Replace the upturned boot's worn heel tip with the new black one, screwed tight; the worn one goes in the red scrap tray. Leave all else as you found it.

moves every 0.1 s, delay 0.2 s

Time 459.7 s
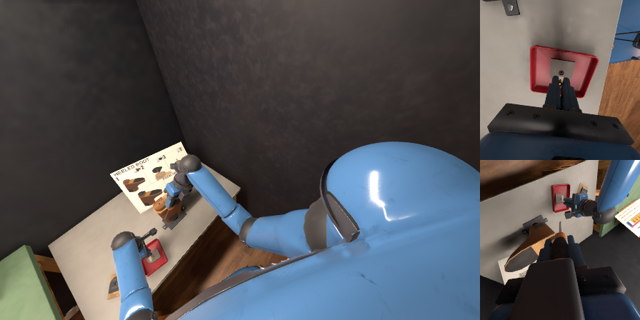C549 R427660326451584478444450434030e510648294 L382729292500600499554499416008e432653232

L473494480500541499500
L475498477500542499500
L476499477500543499500
L477500476501543500500
L477500476501543500500
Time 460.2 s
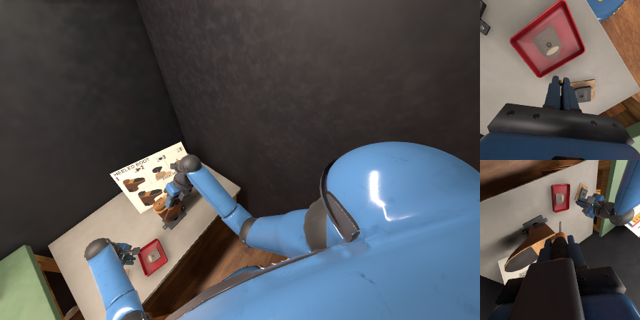C549 R427660326451584478444450434030e510648294 L368724281502600498480499402008e428653231

L477502476501543500500
L477504477501542500500
L480506479500538501500
L482508482500532501500
L486509488500524501500
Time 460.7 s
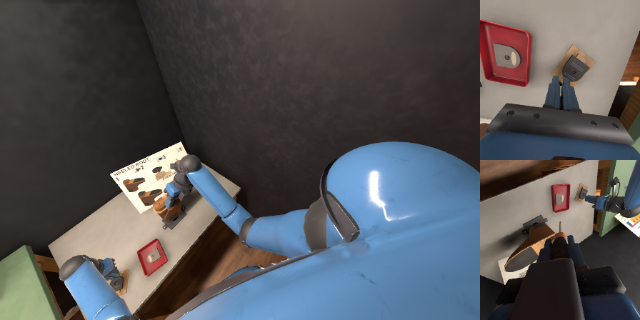C549 R427660326451584478444450434030e510648294 L356726268501600500416501445008e423652229

L491508492500517501500
L495505496500509501500
L498501499500503500500
hold
hold
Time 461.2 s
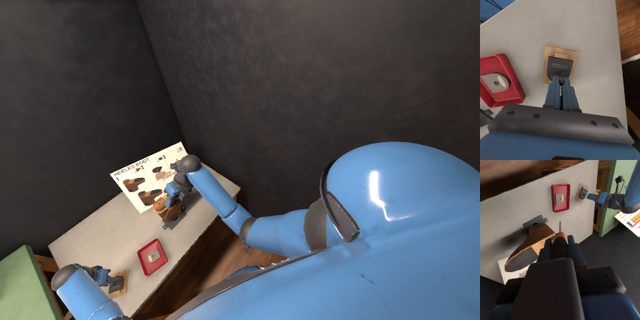C549 R427660326451584478444450434030e510648294 L351730265500600500405500470008e420651229

hold
L503508498
L505516497
L504517498
L501514499
L500510500
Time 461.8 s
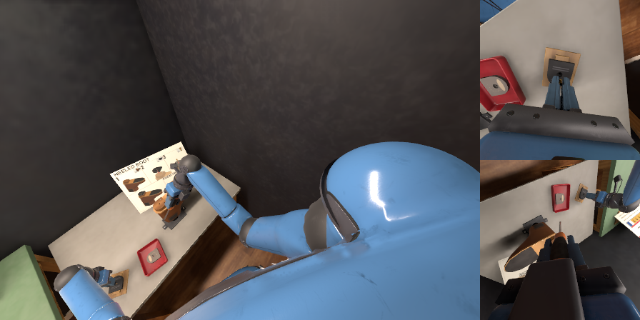C549 R427660326451584478444450434030e510648294 L352734264500600500405500470008e419651229

L500507500
L500505500
L500504500
hold
hold
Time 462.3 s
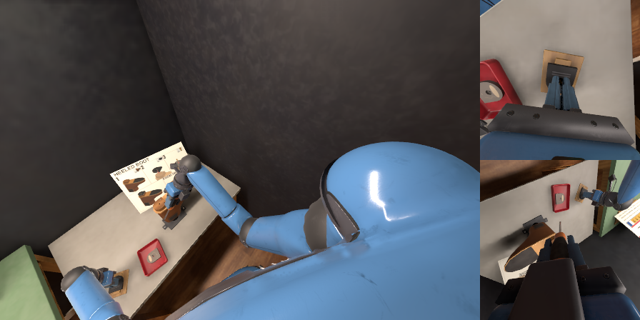C549 R427660326451584478444450434030e510648294 L352739264500600500405500470008e418650230

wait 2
L500499500500500500540
L500499500500500500540
L500499500500500500540
L501499500500500500540
L501499499500500500540
L500500499500500500540
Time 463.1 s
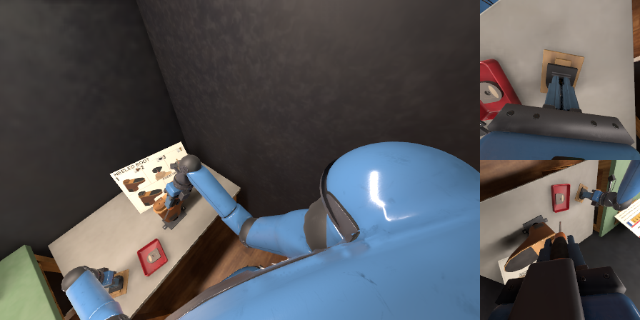C549 R427660326451584478444450434030e510648294 L352739264500600500405500470019e418650230

L500500500500500500535
hold
hold
hold
hold
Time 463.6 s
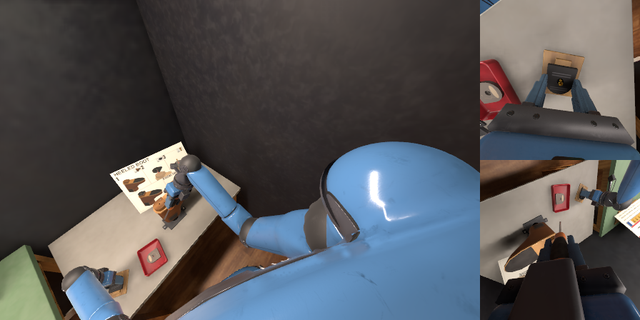C549 R427660326451584478444450434030e510648294 L352739264500600500405500470059e418650230

hold
L500502500
L500505499
L500506499
L500505500
hold
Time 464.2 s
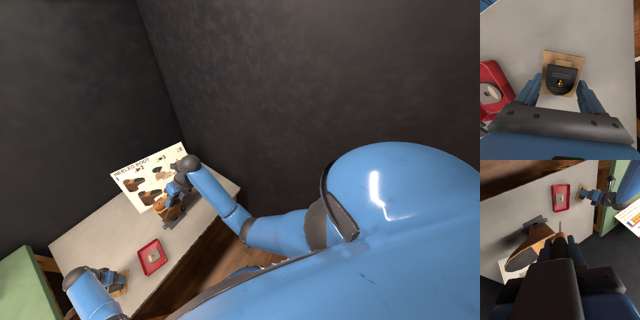C549 R427660326451584478444450434030e510648294 L352741264500600500405500470068e417650230

L500501500
L500500500500500500460
L500499500500500500460
L500499500500500500460
hold
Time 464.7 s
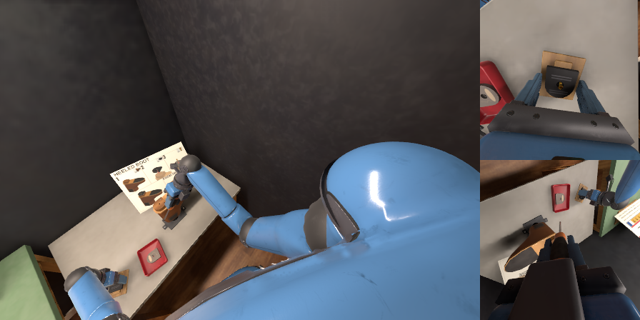C549 R427660326451584478444450434030e510648294 L352742264500600500405500470068e417650230

hold
hold
hold
L500500500500500500460
L500500500500500500490
L500500500500500500490
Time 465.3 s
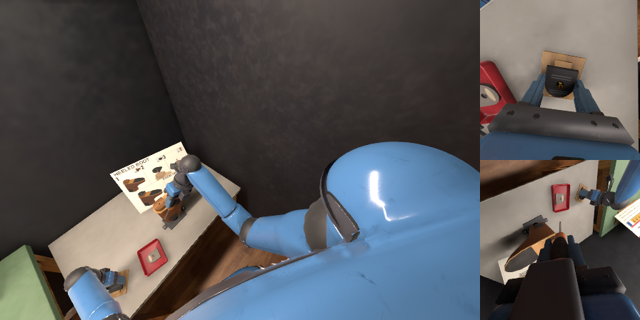C549 R427660326451584478444450434030e510648294 L352742264500600500405500470055e416650230

L500500500500500500490
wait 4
L500490499
L500479500500499500500
L500468505500496500500
L500460511500492499500
L504456524500482499500
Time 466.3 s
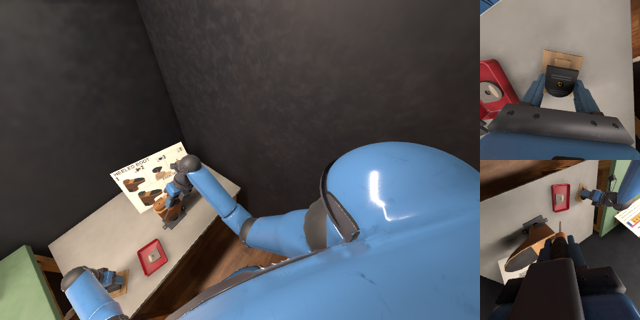C549 R427660326451584478444450434030e510648294 L352736264500600500405500468055e420651229

L509456536500471499500
L514459543500464499500
L518461546501460499500
L522463546501459499500
L524464545501459499500
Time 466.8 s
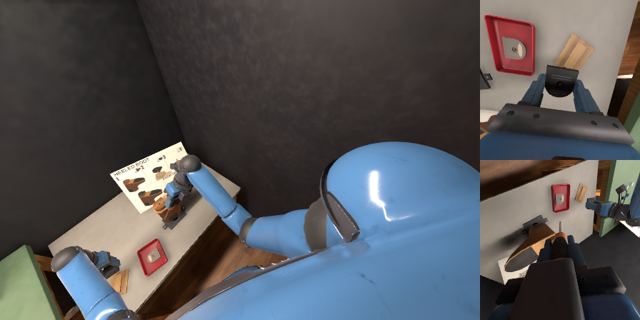C549 R427660326451584478444450434030e510648294 L356712281501600500431501428055e421650235

L525465545500458500500
L526466544500458500500
L527467545501458500500
L528468545501458500500
L530469545501458500500
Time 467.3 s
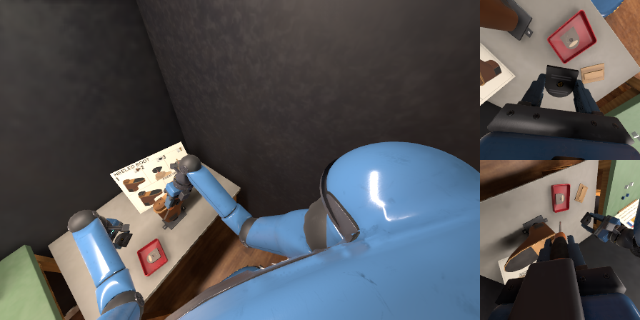C549 R427660326451584478444450434030e510648294 L370693306500600501503501400055e421647246

L531473544501458500500
L530482540500462499500
L527491534500468499500
L519503522499480499500
L510512510499491499500
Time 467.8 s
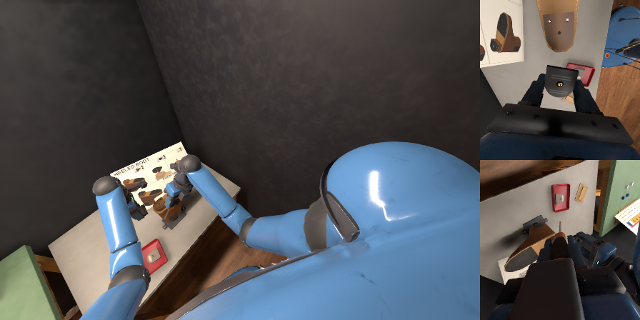C549 R427660326451584478444450434030e510648294 L386680329499600501571501430055e423640261

L504510503
L501503500
hold
hold
hold
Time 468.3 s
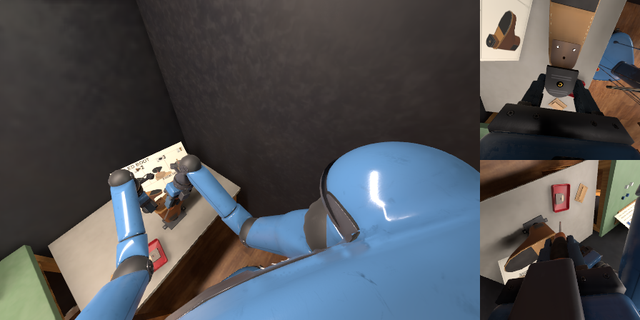C549 R427660326451584478444450434030e510648294 L391683334500600500580500440055e424639263

L505501507
L510503514
L513505517500501500500
L513508516
L509509511500501500500
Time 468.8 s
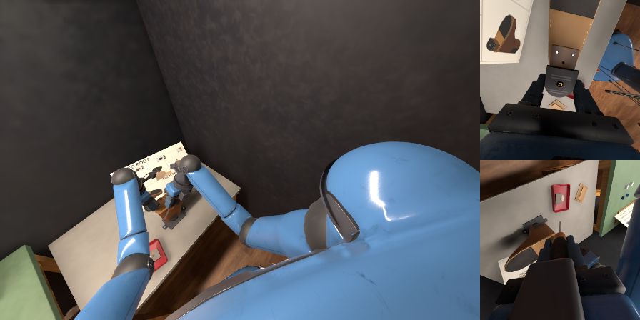C549 R427660326451584478444450434030e510648294 L393684337500600500580500440055e425638266

L504509505
L501507501
L500505500
L500505499
L500505499
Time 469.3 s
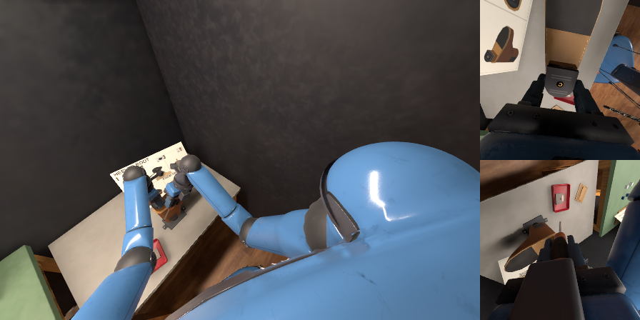C549 R427660326451584478444450434030e510648294 L397689342500600499579499439055e426636268

L500505500
L500504500
hold
hold
hold
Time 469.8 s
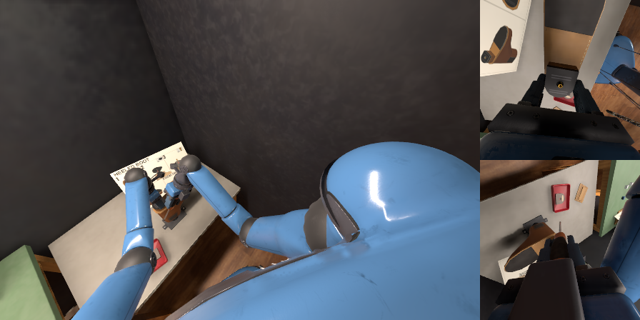C549 R427660326451584478444450434030e510648294 L396691342500600500579500439055e425637268

L500501500500500501511
L500500500
L500500500500500500500
hold
hold
hold
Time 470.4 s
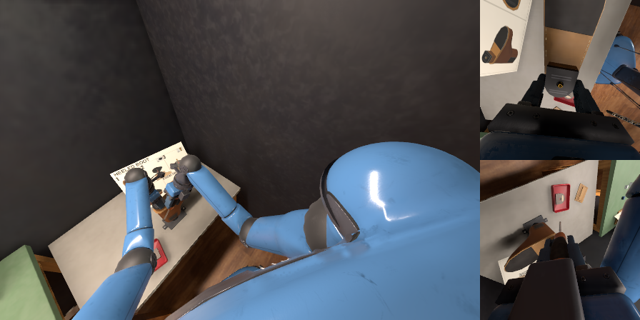C549 R427660326451584478444450434030e510648294 L397691342500600500579500439062e426637267

hold
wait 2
L500490499
R498499500 L499479499
R492497502502499499500 L495470500501499499500
R484493505505498497500 L488466501502496498500
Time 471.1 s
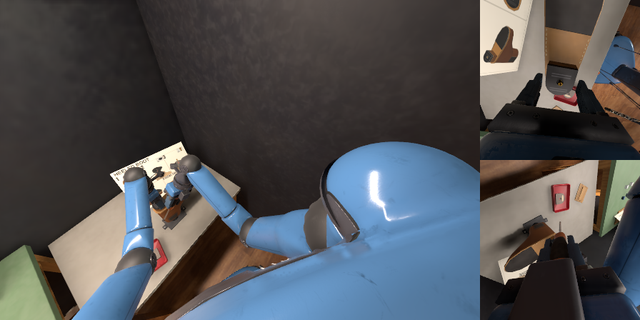C549 R427660326451584477444450434030e510648294 L396687341500600500579500439066e426637267

R472485511506497495500 L473469503504492495500
R462477517506498493500 L459476504506490492500
R457473520506499490500 L451487504507490490500
R457473521506500488500 L450496504508491489500
R462480520506501485500 L453502503508493489500
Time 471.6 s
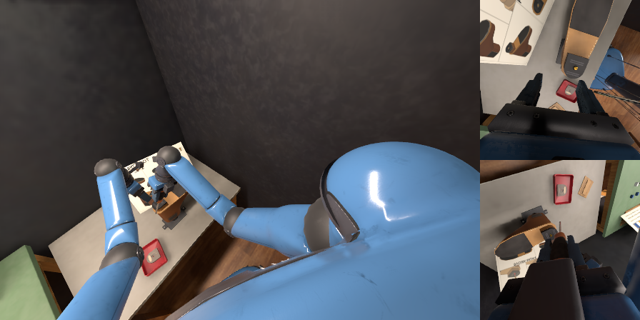C549 R411651333462591484442463428030e491635303 L380673343510599509587496450066e413630270

R470490518507502483500 L457504502507494490500
R482502512507503483500 L465503500505495492500
R492512507507503485500 L474501498503496495500
R499517504506502488500 L482500497501496497500
R503515501504501492500 L488500497500497499500
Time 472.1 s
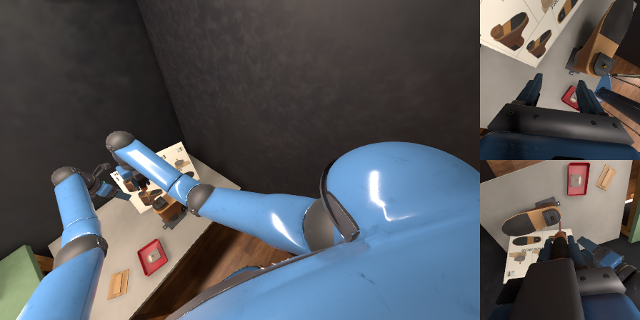C549 R397649341492600496432491427030e470611307 L359674344526594522590485459066e397616271

R503510500502501496500 L494500499500498500500
hold
hold
R501500500500500500500
L500499499
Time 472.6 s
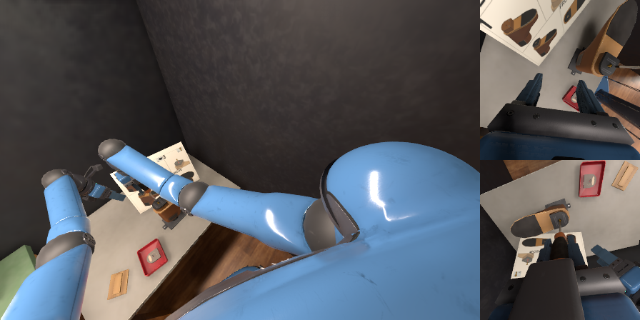C549 R397653342500600500431499428030e467608306 L355675343526594522591484462066e394613272

hold
hold
hold
R500503500
R500508500
R500510499
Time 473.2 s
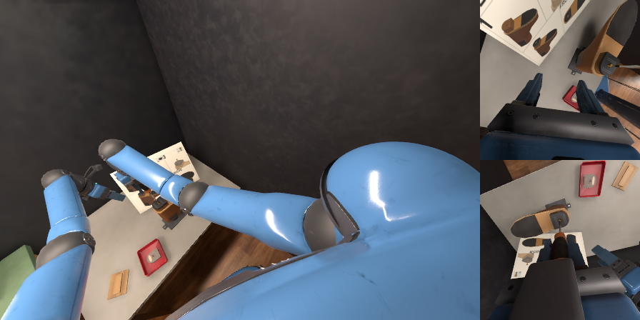C549 R397654342500600500431500428030e468608306 L355674343526594522591484462066e394613272

R500509499500504500500
R500505499500524500500
R500504499500546500500 L500500500
R500504499500556500500
R500504499499558500500
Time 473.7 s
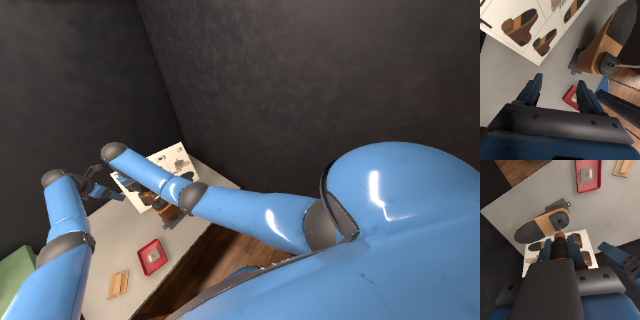C549 R397657342500600500410500457030e467609306 L354674343526594523591484462066e393613272

R500504499499558500500
R500504499499558500500
R500503499500558500500
R500503499500558500500
R500503500500558501500
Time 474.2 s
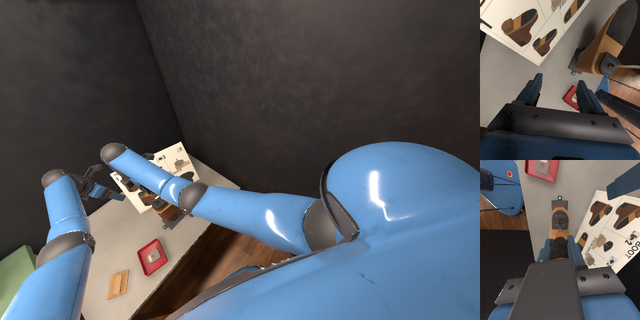C549 R397657341500600500421500561030e467609306 L354674343526594522591484462066e393613272

R499503500499558501500
R499503500499558500500
R499503500500557500500
R500503500500557501500
R500503500500558501500
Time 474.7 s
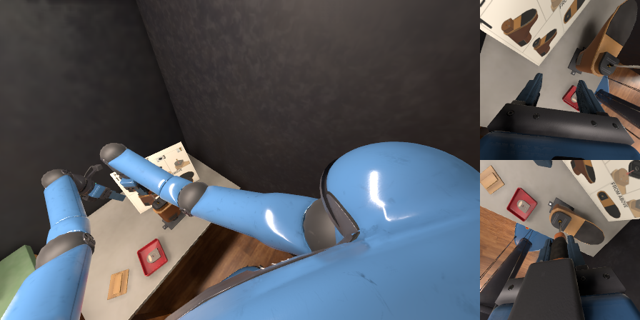C549 R396657341501600500518500598030e467608306 L354674343526594522591484462066e393613272

R500503501500558501500
R500503501500558501500
R500503501500558500500
R500503501500558500500
R500503500500558500500
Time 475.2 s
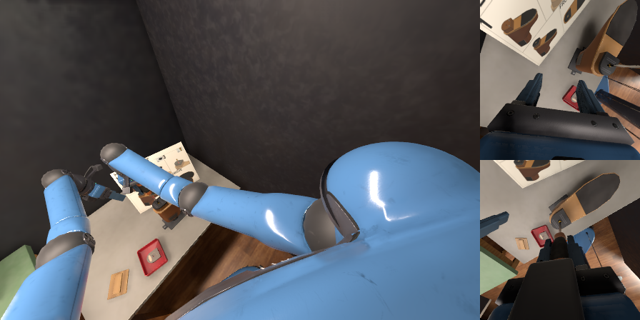C549 R396657342500600500596500529030e467608306 L354674343526594522591484462066e393613272

R501503500500558501500
R501503500500558501500
R501503501500558500500
R501503500500558500500
R501503500500558500500
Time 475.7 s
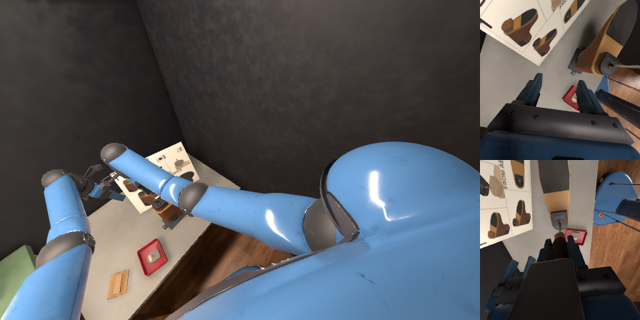C549 R396657342500600500569500428030e467608306 L354674343526594522591484462066e393613272

R501503500500558500500
R501503500500554500500
R501503500500533500500
R500503500500512500500
hold
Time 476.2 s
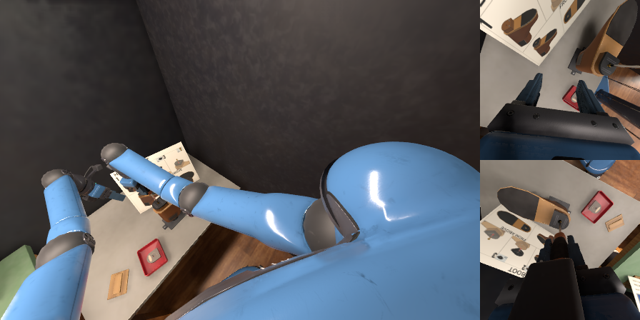C549 R397657342500600500483500401030e467609306 L354674343526594522591484462066e393613272

hold
R500498500
R500494500499496500500
R500494500499475500500
R500497500500454500500
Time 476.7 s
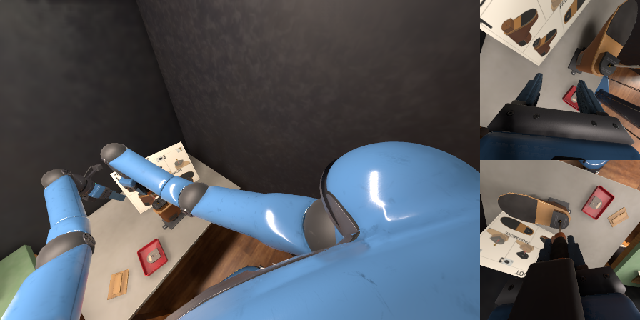C549 R397656341500600500483500401030e468608306 L355674343526594522591484462066e394613272

R501499499500444500500
R501499499500443500500
R500499500500443500500
R499499500500443500500
R499499500500442500500
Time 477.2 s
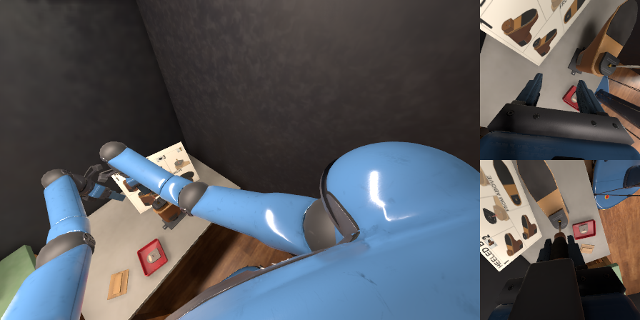C549 R397656342500600500574500432030e467608306 L354674343526594522591484462066e393613272

R500500499500442500500
R501500499500443500500
R501499499500443500500
R501499499500442500500
R500499500500442500500
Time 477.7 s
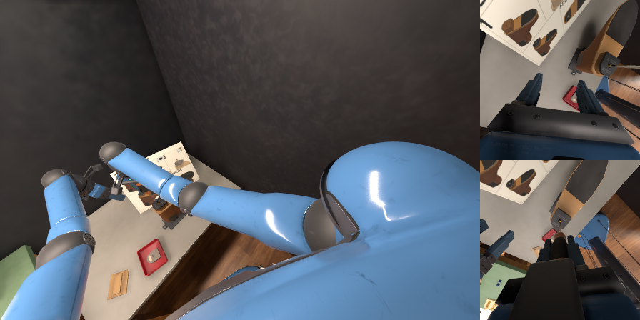C549 R397656341500600500594500535030e467608306 L355674343526594522591484462066e394613272

R500500500500443500500
R500499500500443500500
R501499499500442499500
R501499499500442500500
R501500499500443500500
